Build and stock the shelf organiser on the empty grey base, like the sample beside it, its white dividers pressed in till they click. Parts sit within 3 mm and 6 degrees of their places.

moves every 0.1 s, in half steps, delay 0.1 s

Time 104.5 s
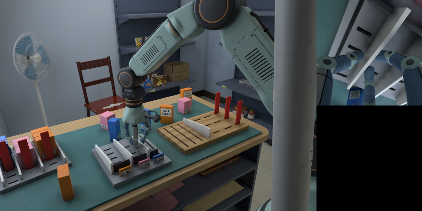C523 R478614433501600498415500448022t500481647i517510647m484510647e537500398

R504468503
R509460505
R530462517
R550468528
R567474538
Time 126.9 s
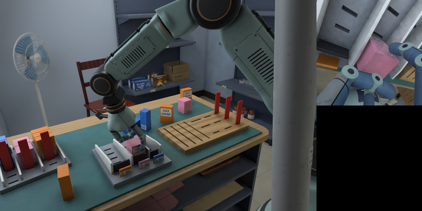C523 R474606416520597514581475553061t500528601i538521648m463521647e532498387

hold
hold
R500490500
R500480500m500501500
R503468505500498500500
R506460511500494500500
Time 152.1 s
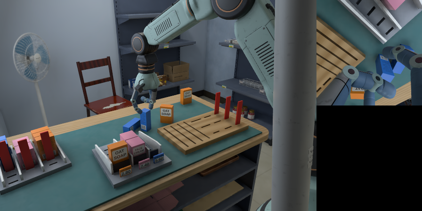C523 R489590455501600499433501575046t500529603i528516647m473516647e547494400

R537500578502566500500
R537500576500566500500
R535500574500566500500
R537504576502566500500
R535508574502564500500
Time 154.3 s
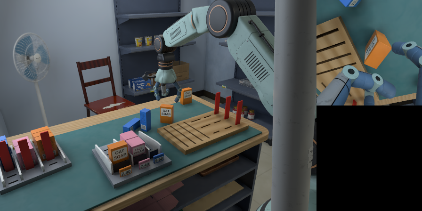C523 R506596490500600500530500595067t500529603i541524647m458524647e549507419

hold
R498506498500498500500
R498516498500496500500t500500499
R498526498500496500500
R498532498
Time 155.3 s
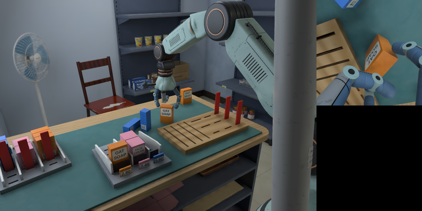C523 R505604489500600500528500596067t500529603i541524647m458524647e548509421

hold
Ri495497500m505497500
Rt500500501
hold
Ri496498500m504498500
Ri496498500m504498500
Rt500500499i496498500m504498500
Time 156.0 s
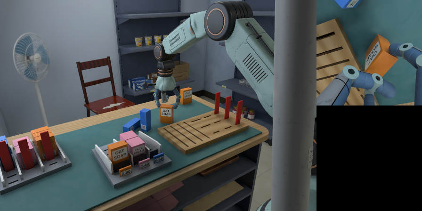C523 R505604489500600500528500596060t500529603i537521647m463521647e548509421

Ri496498500m504498500
hold
Rm504499500
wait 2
R500490500
R500478500
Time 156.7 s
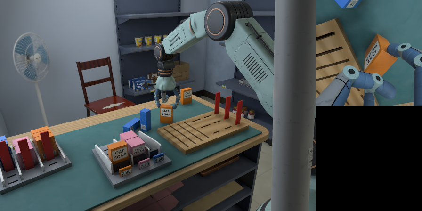C523 R505604489500600500528500596057t500529602i536520647m465520647e548509421

R500458500
R498440498500498500500
R497428495
R495424491500498500500
R492422485500496500500
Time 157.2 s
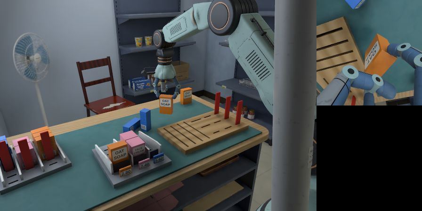C523 R505589488500600500527500596057t500529602i535519647m465520647e550505418

R487422476500492500500
R481438465500488500500
R473458453500486500500
R465478438500482500500
R457494425498476500500
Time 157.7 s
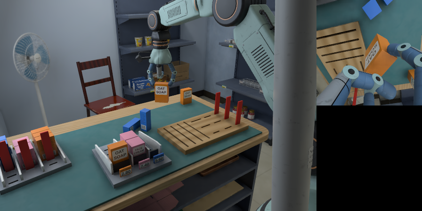C523 R499573479499600501517500599057t500529602i535519647m465520647e551498410

R452500416498472500500
R447500409500472500500
R447500407500472500500
R447500407500470500500
R447500407498470500500
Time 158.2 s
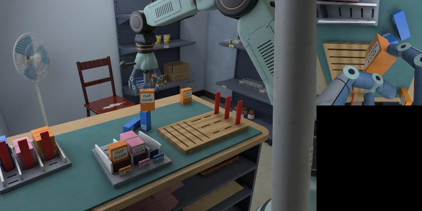C523 R486573455500600501491499600057t500529602i535519647m465520647e549493399

R447500407498472500500
R447500409500472500500
R447498407500470502500
R447498407498470502500
R450504414498474500500
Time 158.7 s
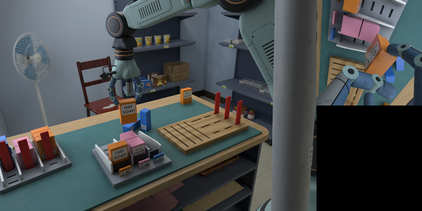C523 R471573429500600501463499593057t500529602i535519647m465520647e546490390

R458520429500478500500
R468536443500482502500
R481550465498488502500
R489556482498494500500
R495546491
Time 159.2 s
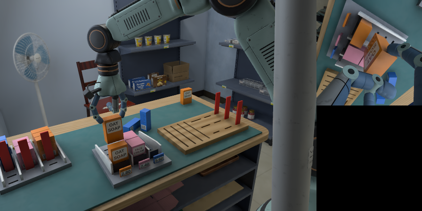C523 R462583414500600500448500585057t500529602i535519647m465520647e539493386

R498530498
R500512500
R500502500
hold
hold
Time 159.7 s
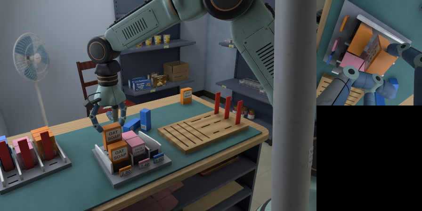C523 R462587413500600500448500585057t500529602i535519647m465520647e538494387

R503508496502500502500
R503518492503500505500
R505532491
R505544491
R505544493
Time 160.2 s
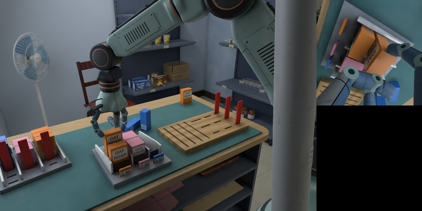C523 R462594411498600501448498585057t500529602i535519647m465520647e538494386

R505534495
R503522496
R500514498
R500506500
hold
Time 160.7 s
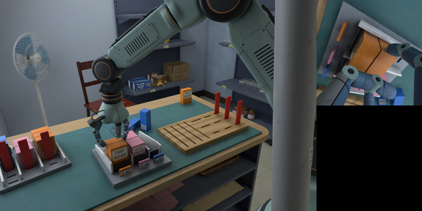C523 R463600410498600501448498585057t500529602i536519647m465520647e536495387

hold
hold
Ri505503500m498501500
Ri506503501m496502500
Ri506503501m495503500
Rt500500501i505503500m498501500
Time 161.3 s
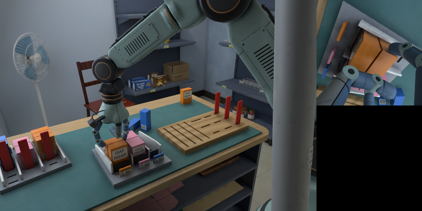C523 R463600411498600501448498585062t500529602i540522648m463521647e536495387

Ri502502499m501500500
hold
Rt500500499m501500499
hold
hold
Rt500500501
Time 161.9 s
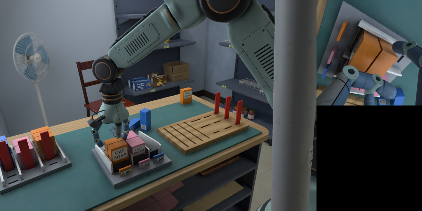C523 R463600411498600501448498585065t500529602i543524647m462522647e536495387

hold
hold
R502492500
R502480502
R503468505
R508462511
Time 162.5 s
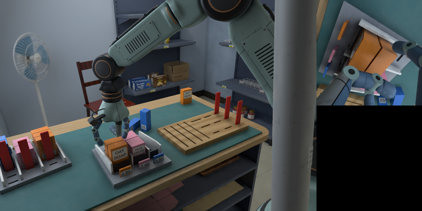C523 R463598411498600501448498585065t500529603i543524647m462522646e537494387

R519464533504500501500
R530472555
R542484573506500503500
R548492586506500503500
R549498590506502503500
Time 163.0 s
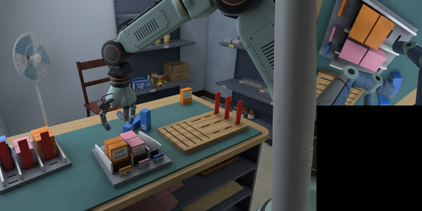C523 R470590422497600504448495585065t500529603i543524647m462522646e544491388

R549500592508502503500
R551502591508502503500
R551502591508502501500
R551502591508500501500
R551502593508500503500
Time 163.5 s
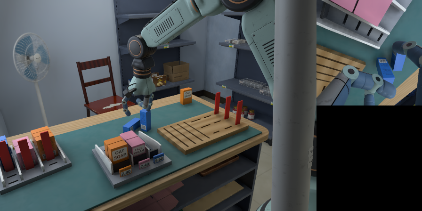C523 R484590447494599510449488585065t500529603i543524647m462522646e550490394

R551502593508502503500
R551502593508502503500
R551502591508502503500
R551502591508502503500
R551502593508502503500
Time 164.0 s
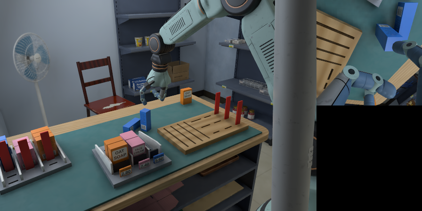C523 R498590473490598515451482585065t500529603i543524647m462522646e554492402

R549500592508500503500
R551502591508500503500
R551502591508502503500
R551502591508502503500
R551502593508502503500
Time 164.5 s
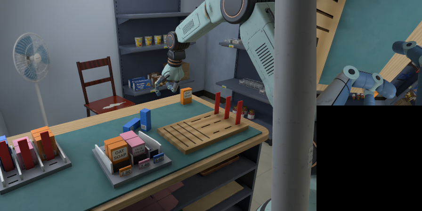C523 R512591498487597521452475584065t500529603i543524647m462522646e557498413

R551502593508502503500
R551502591508502503500
R551502593508502503500
R551504591508500503500
R549508588508500503500
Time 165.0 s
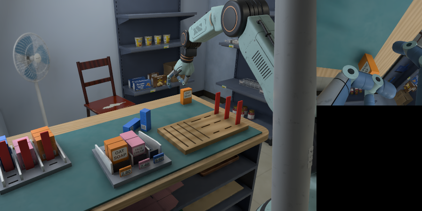C523 R526591524485595527454469583065t500529603i543524647m462522646e561508427

R546510584508502503500
R540518571508502503500
R530524555
R517524533504500501500
R508520515
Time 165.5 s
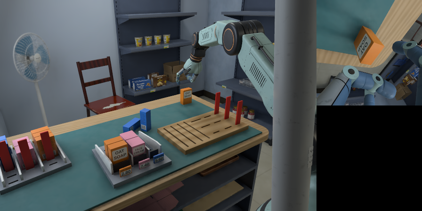C523 R537595545482593532456464582065t500529603i543524647m462522646e566524440

R501512504
hold
hold
hold
Rm495503500
hold
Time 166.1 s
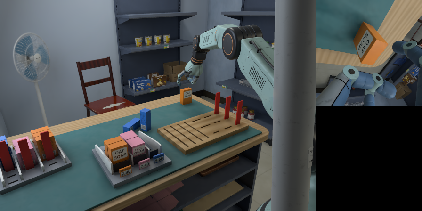C523 R538598547482593533456463582065t500529603i543524647m462522646e566527442

hold
Rm499501500
hold
hold
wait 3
R498506498
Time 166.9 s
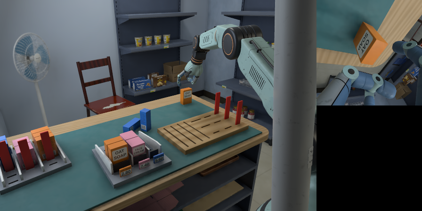C523 R538598547482593533456463582068t500529603i543524647m458524646e566527442

R496516497
R496526497
R496534497500498502500t500499499
R498528498
R500520500500500500500
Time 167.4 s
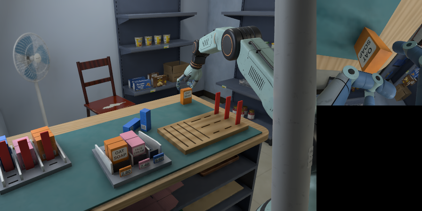C523 R537604546481593533455462581068t500528602i543524647m458524646e566527442

R500512500
hold
hold
hold
Ri494497500m504497501
Rt500500499m504497500
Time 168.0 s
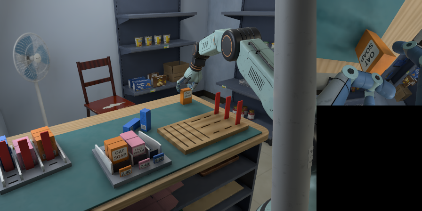C523 R537606546482593533455462581068t500528602i543524647m458524646e566528442

Rt500501500i494497500m505497500
Ri495497500m505497500
Rt500500501i495497500m504498500
Ri495498500m504498500
Ri495498499m505498500
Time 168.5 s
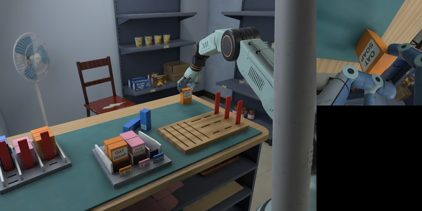C523 R537606546482593533455462581058t500529602i535520647m464521647e566528442

Rt500500499i495498499
hold
hold
R500490500t500500501i495500500
R500478500
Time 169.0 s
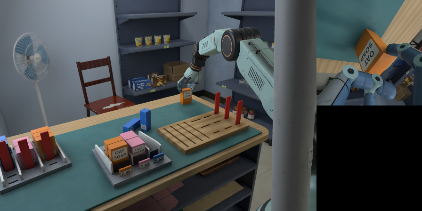C523 R537606546482593533455463581057t500528601i535519647m464520647e566528442

R500458498
R497440493
R490430484
R482430473
R472434457
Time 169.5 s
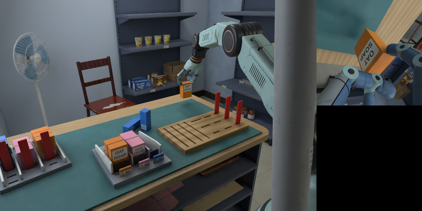C523 R537594544482593533455462581057t500528603i534519648m464520647e566523440

R464446442
R454460428500498500500
R450474418
R446484415
R444488413
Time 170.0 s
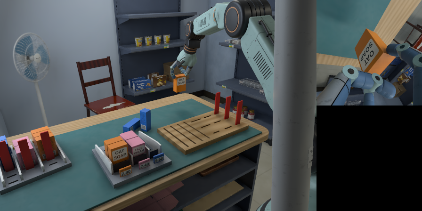C523 R526581527482592533455462581056t500528603i534519648m464520647e563506425

R445492411
R443492409498498500500
R443490411
R443490411500498502500
R442490413500498502500
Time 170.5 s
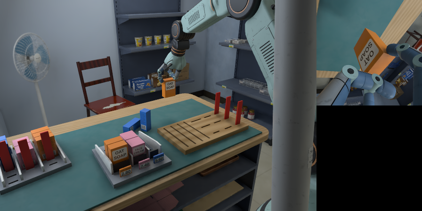C523 R510578503482593533454462580057t500528602i534519648m464519647e560494409

R443490411
R443492411498498500500
R445492411
R445492411
R445490411
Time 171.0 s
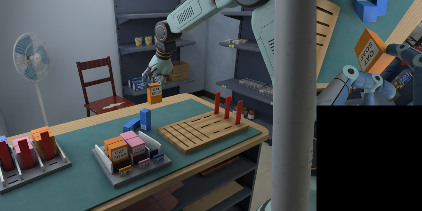C523 R494576478481592533453462580057t500528602i534519648m464519647e559487396

R443490411
R443492411498498502500
R443492411
R444492413500498500500
R444492413500498500500
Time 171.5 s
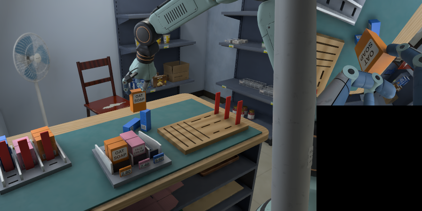C523 R479573454480592533453462579056t500528603i534519648m464519647e558484387

R445492411
R445500411498498500500
R446510417
R452528426
R462546440500498502500
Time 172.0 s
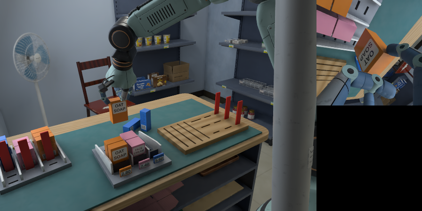C523 R462574428481593533451462579056t500528603i534519648m464519647e550486382

R476556460
R487558478
R493546491
R498530498
R500512500
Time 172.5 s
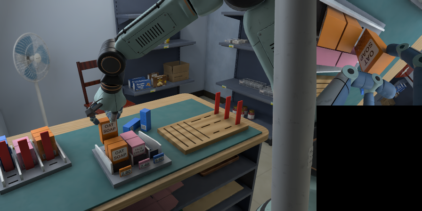C523 R457587420480592532451462578057t500528602i534519648m464519647e544488382

hold
R502500500
hold
hold
R502508498500498500500
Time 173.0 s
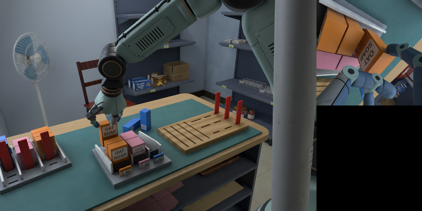C523 R457589420480592532451462578057t500528602i534519648m464519647e544489382

R505520495500496498500
R507536491
R506546489
R505542491
R503532494
